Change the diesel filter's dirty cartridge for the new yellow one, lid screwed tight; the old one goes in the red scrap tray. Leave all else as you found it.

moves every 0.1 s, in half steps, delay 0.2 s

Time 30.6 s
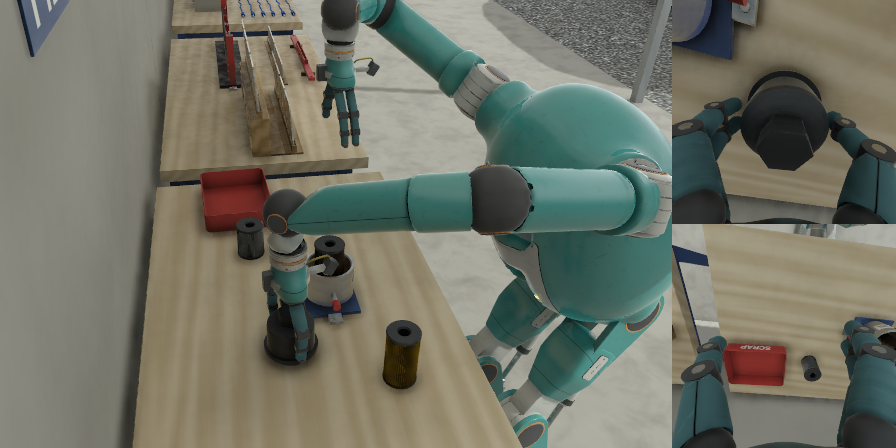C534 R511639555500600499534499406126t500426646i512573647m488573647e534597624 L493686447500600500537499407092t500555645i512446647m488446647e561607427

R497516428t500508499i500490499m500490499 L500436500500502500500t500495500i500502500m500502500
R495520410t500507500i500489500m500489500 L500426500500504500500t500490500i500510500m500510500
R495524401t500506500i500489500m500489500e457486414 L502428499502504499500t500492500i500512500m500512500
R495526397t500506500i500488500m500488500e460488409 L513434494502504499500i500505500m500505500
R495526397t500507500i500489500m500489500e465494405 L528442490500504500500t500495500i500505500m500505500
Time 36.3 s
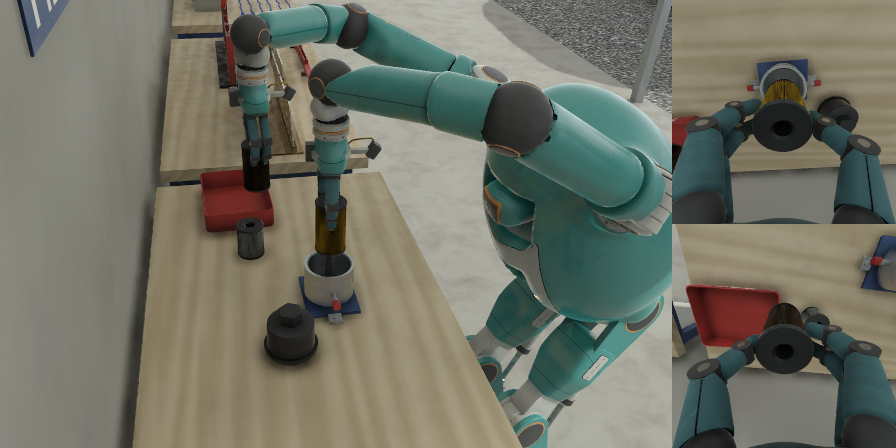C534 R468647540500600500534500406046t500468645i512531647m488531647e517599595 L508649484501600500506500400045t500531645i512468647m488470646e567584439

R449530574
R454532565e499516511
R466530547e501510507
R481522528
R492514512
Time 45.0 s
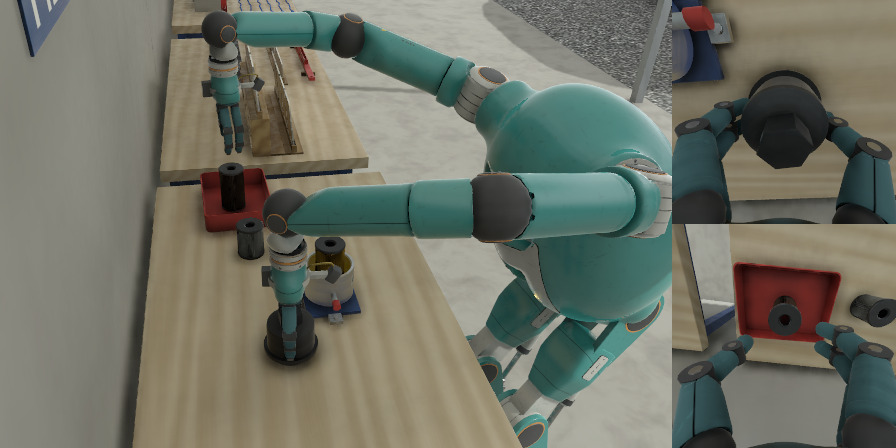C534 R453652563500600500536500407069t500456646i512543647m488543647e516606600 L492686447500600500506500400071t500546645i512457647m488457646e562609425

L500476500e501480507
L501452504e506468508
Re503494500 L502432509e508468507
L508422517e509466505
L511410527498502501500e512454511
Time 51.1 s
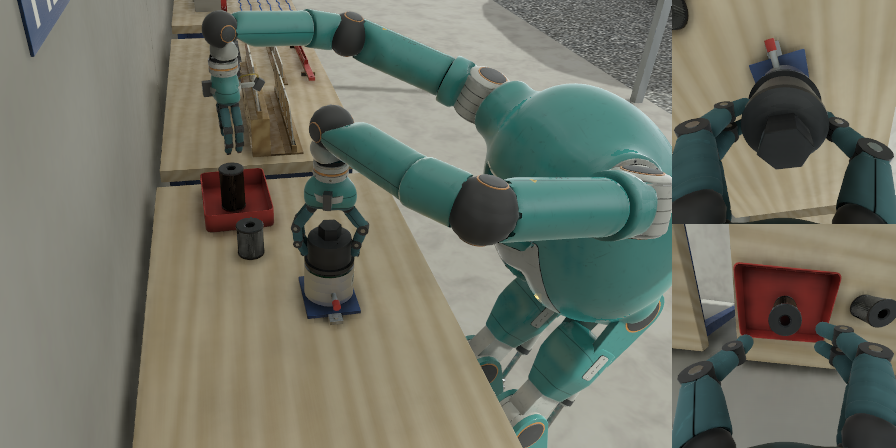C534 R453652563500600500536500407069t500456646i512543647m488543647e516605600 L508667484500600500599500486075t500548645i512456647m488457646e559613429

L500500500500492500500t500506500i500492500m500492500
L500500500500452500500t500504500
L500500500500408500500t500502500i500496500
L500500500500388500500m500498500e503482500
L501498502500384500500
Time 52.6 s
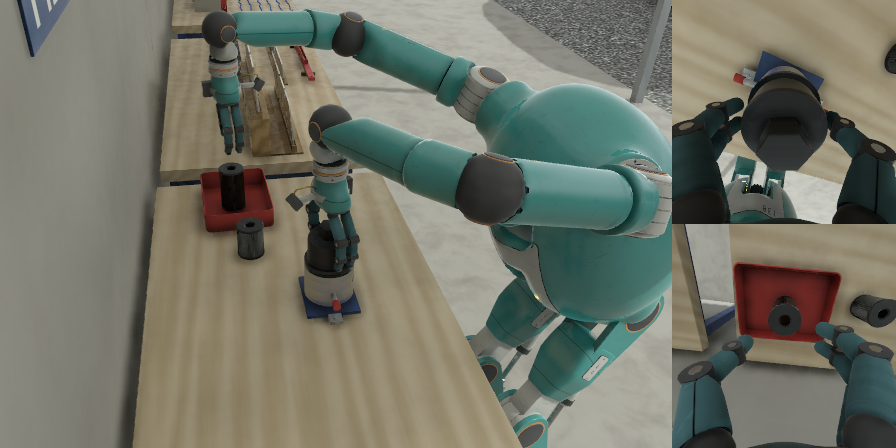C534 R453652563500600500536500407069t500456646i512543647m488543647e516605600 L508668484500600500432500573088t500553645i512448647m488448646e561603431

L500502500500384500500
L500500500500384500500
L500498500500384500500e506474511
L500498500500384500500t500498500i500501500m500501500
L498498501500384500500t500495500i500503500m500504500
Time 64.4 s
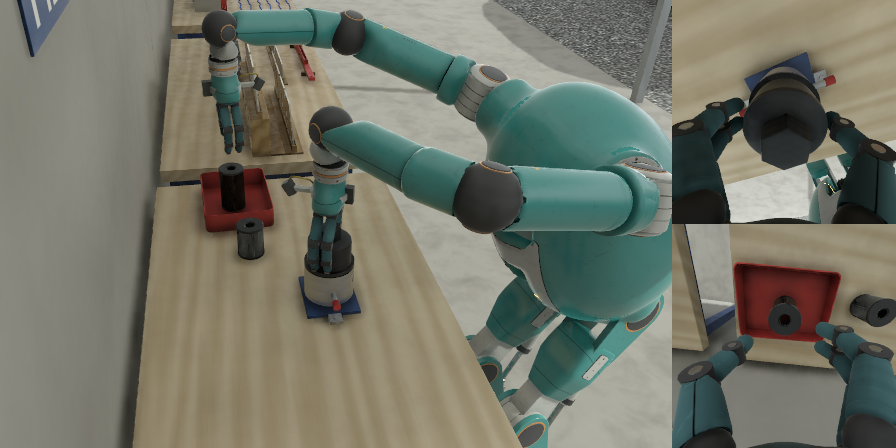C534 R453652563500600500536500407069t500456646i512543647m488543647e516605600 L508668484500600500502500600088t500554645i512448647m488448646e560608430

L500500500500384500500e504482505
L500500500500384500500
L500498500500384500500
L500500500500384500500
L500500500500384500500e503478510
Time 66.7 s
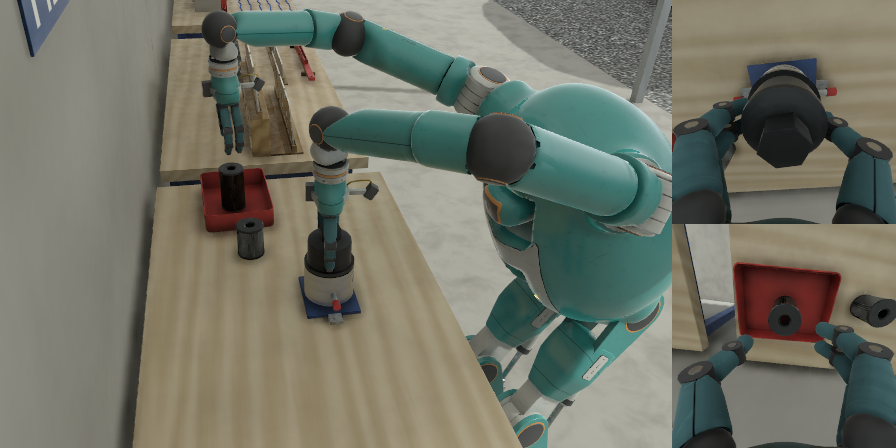C534 R453652563500600500536500407069t500456646i512543647m488543647e516605600 L508668484500600500503500400071t500545645i512457647m488457647e563594436

L499500498500598500500e497514492
L499500498500600500500
L499500498500600500500
L500500497500600500500
L500500497500600500500
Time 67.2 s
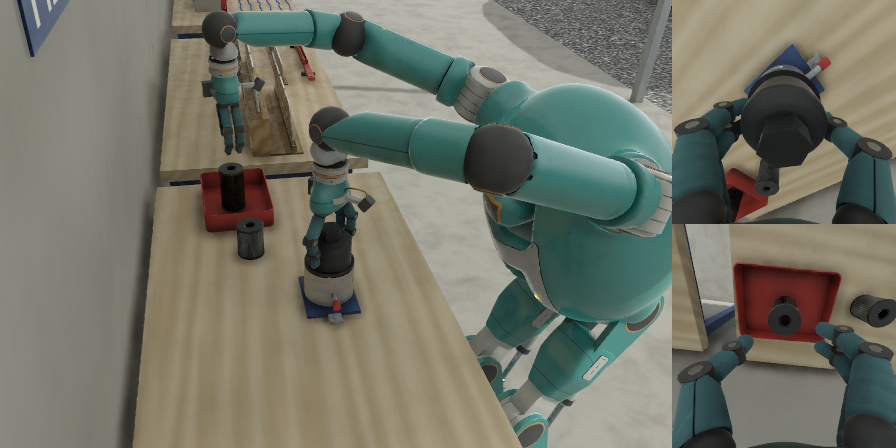C534 R453652563500600500536500407069t500456646i512543647m488543647e516605600 L508668484500600500438500421071t500545645i512457647m488457647e562597434

L499500498498600501500
L498500497500600500500e498510497
L498500497500600500500
L498500497501600502500
L498500497501600502500
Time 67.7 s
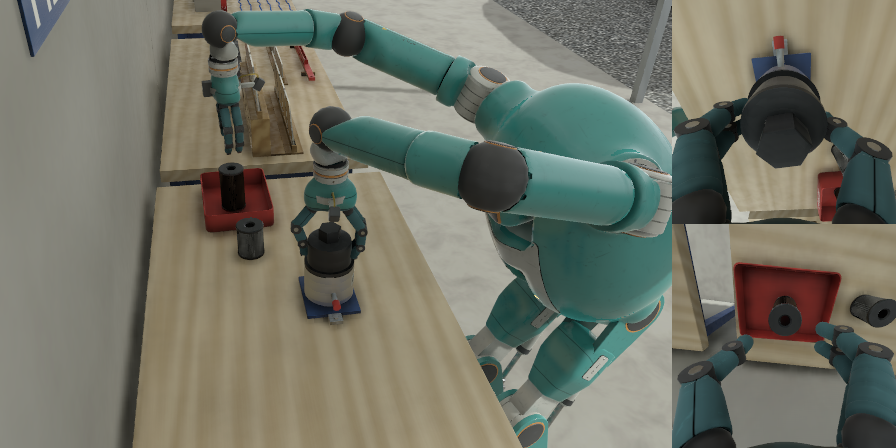C534 R453651563500600500536500407069t500456646i512543647m488543647e516605600 L508669484501600500401501515071t500545645i512457647m488457647e561602432

L498500497498600501500
L498500497498600501500
L498500497501600502500
L496500498501600502500e501508494
L496500498500600500500
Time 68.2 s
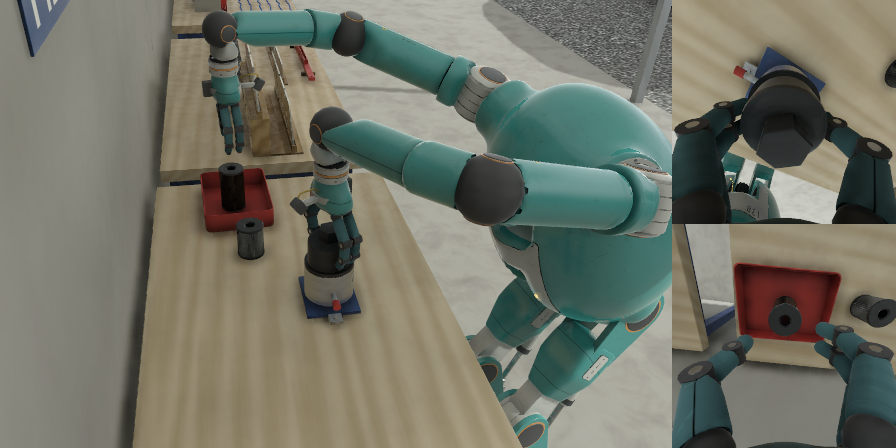C534 R453652563500600500536500407069t500456646i512543647m488543647e516605600 L508669484500600500455500589071t500545645i512457647m488457647e560607430

L496500498500600500500
L496500498501600502500
L496500498501596502500
L497500500500578500500
L497500500500558500500
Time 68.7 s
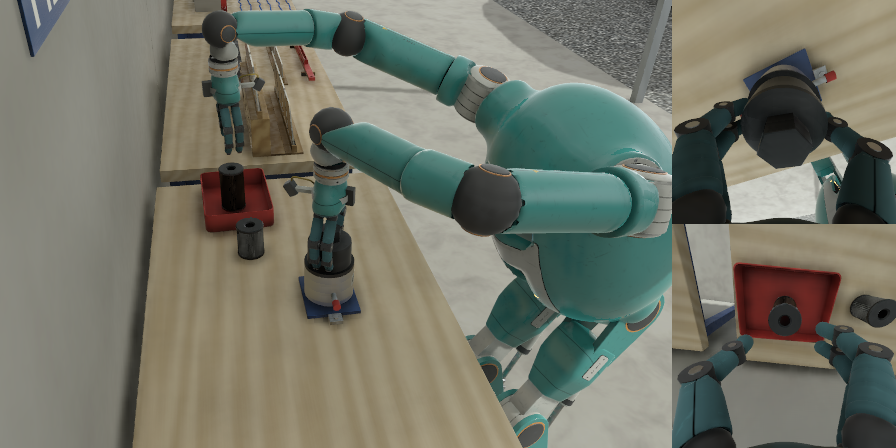C534 R453652563500600500536500407069t500456646i512543647m488543647e516605600 L508669484500600500546500589071t500545645i512457647m488458646e559610429

L497500500502542499500
L497500500502532499500
L497500500501526502500
L497500500501522502500
L497500500500520500500e500494503
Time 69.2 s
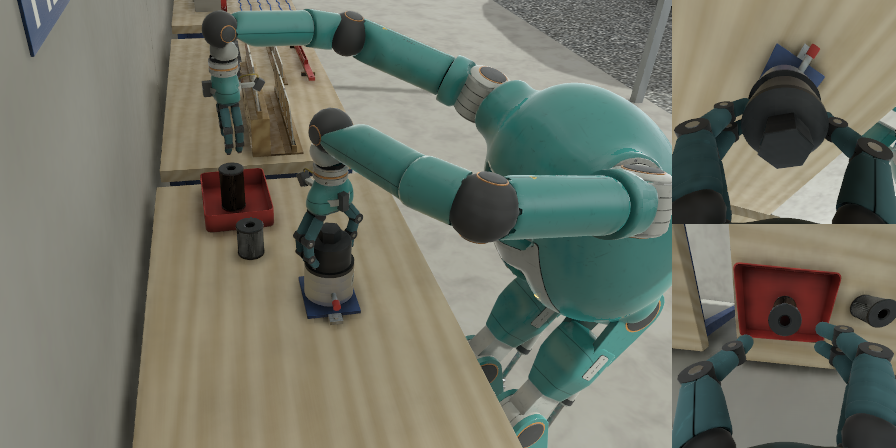C534 R453652563500600500536500407069t500456646i512543647m488543647e516605600 L508669484500600500579500561071t500546645i512458646m488458646e559612429

L498500501500518500500
L498500501500514500500
L497500500502510499500
L498500501500508500500
L500500500500500500500
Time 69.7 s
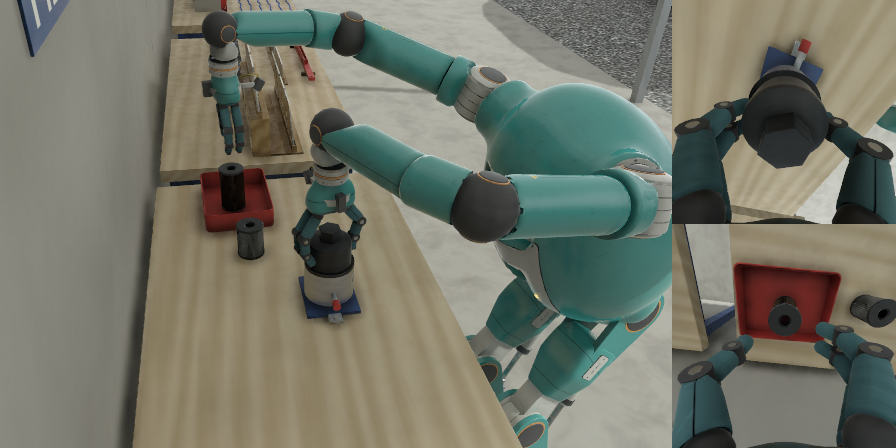C534 R453652563500600500536500407069t500456646i512543647m488543647e516605600 L508669484500600500588500547071t500546645i512458646m488458646e559611429

hold
hold
hold
hold
L500500500500506500500
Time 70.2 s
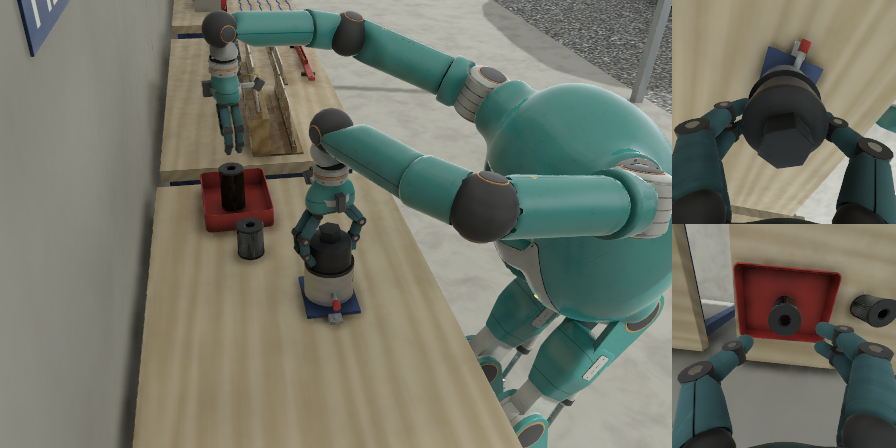C534 R453652563500600500536500407069t500456646i512543647m488543647e516605600 L508669484500600500588500548071t500546645i512458646m488458646e559612429

L500500500500508500500t500472495i500522497m500521497
L500500500500508500500t500490500i500508500m500507500
L500500500500510500500t500501500i500499500m500499500
Lt500502500i500498500m500498500
Lt500503500i500497500m500497500
Lt500503500i500496500m500496500
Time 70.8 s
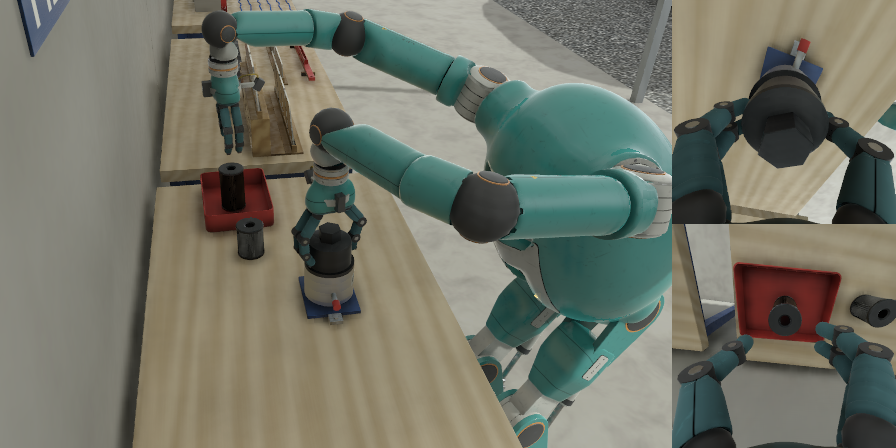C534 R453652563500600500536500407069t500456646i512543647m488543647e516605600 L508669484500600500589500545073t500547645i512457647m488457647e559612429

Lt500511500i500488500m500487500
Li500488500m500487500
L500498500m500490500
L500488500t500503500m500496500
L500474500
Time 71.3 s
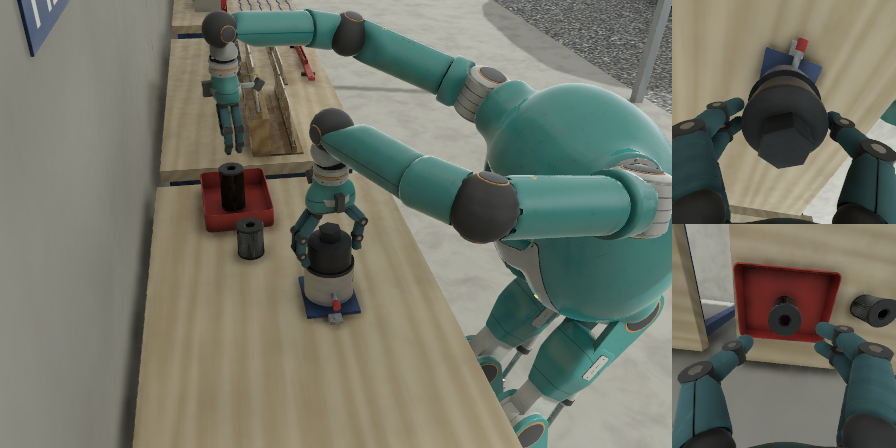C534 R453652563500600500536500407069t500456646i512543647m488543647e516605600 L508669484500600500590500543093t500557645i512446647m488446647e559612429

L500452500
L500430500500498500500
L506420495
L518420488500498500500
L540428473
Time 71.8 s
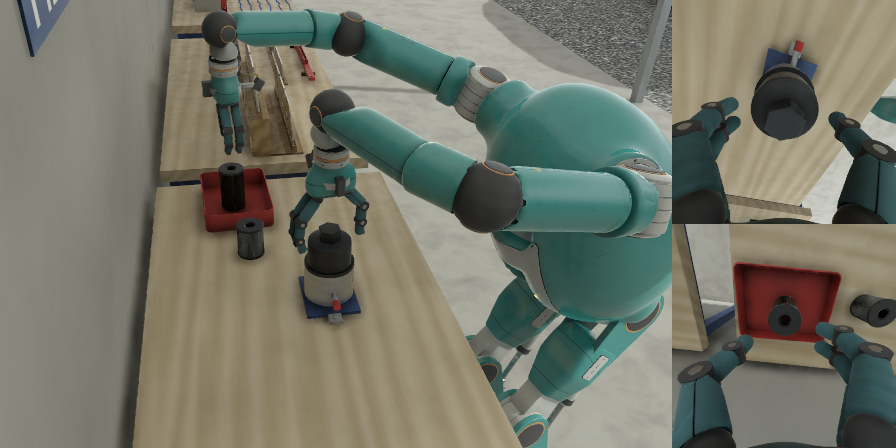C534 R453652563500600500536500407069t500456646i512543647m488543647e516605600 L508656484500600500590500543100t500560645i512443647m488442647e561605430

L559440458499496498500t500499500
L571456451e552474440
L576470447500498500500e557480437
L573480450e557490440
L565488456500498497500e551496449
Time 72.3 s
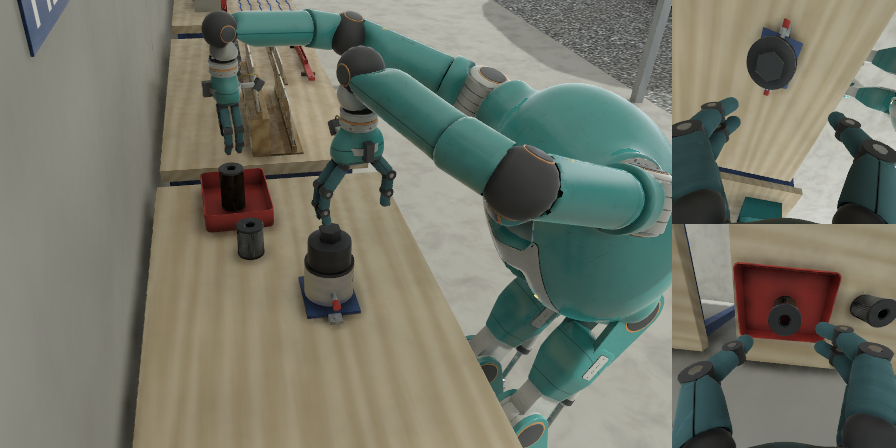C534 R453652563500600500536500407069t500456646i512543647m488543647e516605600 L523640474499600500589501546099t500559645i512443647m488442647e573597417

L546494468e538498464
L528498480
L514500492
L503500498
L498500501500500500500
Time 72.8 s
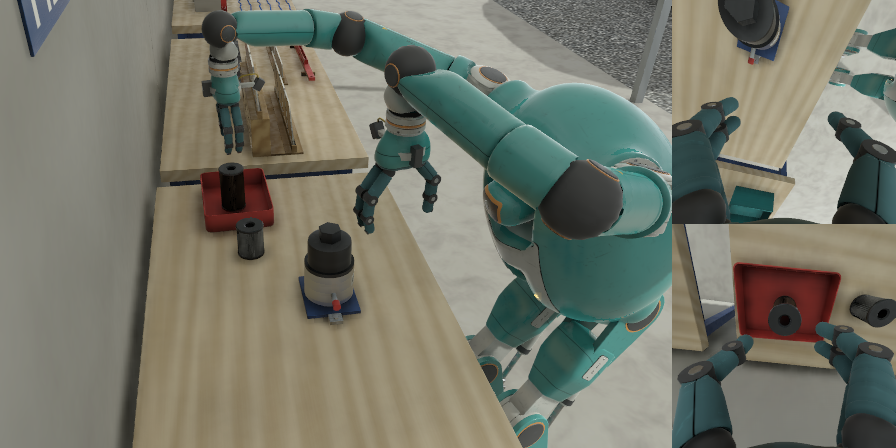C534 R453652563500600500536500407069t500456646i512543647m488543647e516605600 L536637465500600500589500546099t500559645i512443647m488442647e582596408

hold
hold
hold
hold
hold
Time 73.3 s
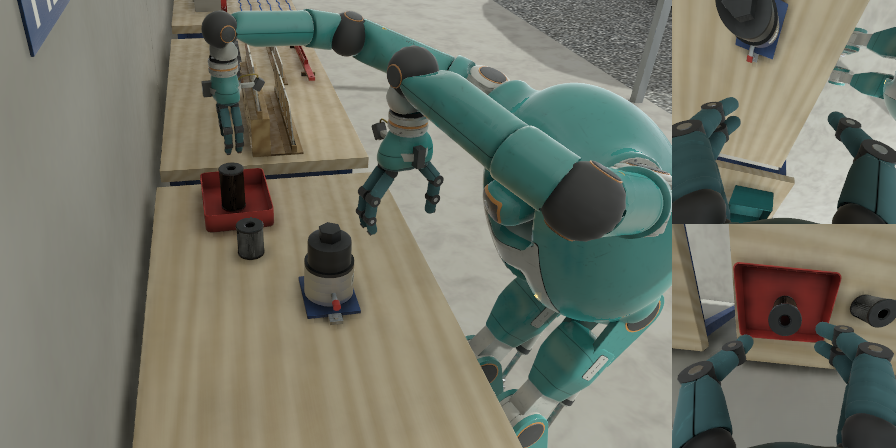C534 R453652563500600500536500407069t500456646i512543647m488543647e516605600 L536637465500600500589500546099t500559645i512443647m488442647e582596408

hold
hold
hold
hold
hold
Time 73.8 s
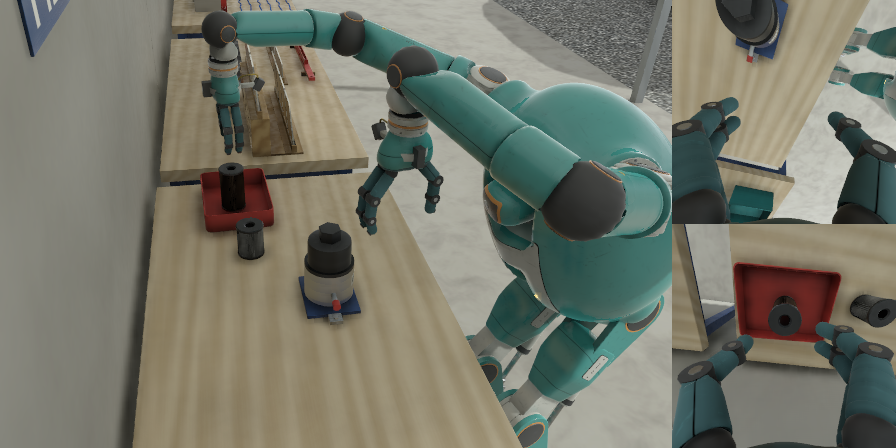C534 R453652563500600500536500407069t500456646i512543647m488543647e516605600 L536637465500600500589500546099t500559645i512443647m488442647e582596408

done
